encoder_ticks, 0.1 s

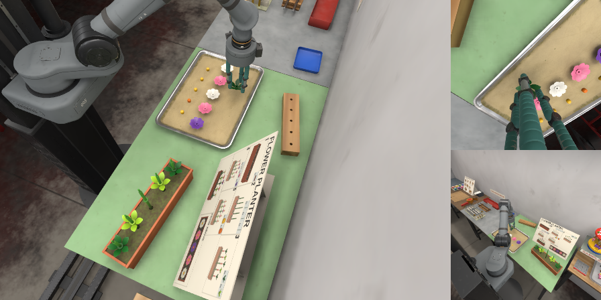R joints -30 -11 50 92 -11 43 31, 510 355 53, 1 1 -100, -1 -100 -1, 44. Torso joints 778. Base. Camera 715 -353 871, -15 45 -88, 93 37 3
1705,1921,2622,3091,1921,2538,2398,44,778,0,0,2048

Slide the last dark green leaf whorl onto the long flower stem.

1751,1913,2540,3202,1927,2512,2334,35,778,0,0,2048
